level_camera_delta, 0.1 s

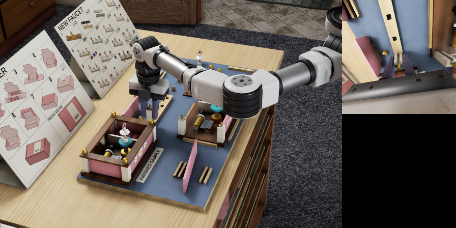R -87 999 1434, 0 100 0, 94 0 -35, 23. Base. Camera 1060, -1 57 82, 100 2 0

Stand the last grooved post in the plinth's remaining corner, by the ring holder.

R500500500500500500487
